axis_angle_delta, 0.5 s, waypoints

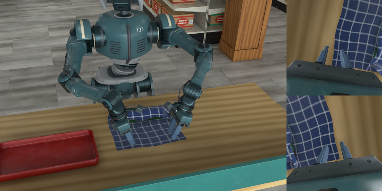R 604 -88 50, 0 34 -94, 100 -2 -1, 38. L 610 84 51, -1 -35 -94, -100 1 1, 38. Base. Camera 1722 -319 944, -83 21 -52, 24 97 1

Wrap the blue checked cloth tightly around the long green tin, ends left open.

right position: -0.2 0.2 -3.8; rotation: 0.44 -0.90 0.02 0.7
left position: -0.8 0.4 -3.8; rotation: -0.29 -0.96 0.00 0.5
base: 0.0 0.0 0.0
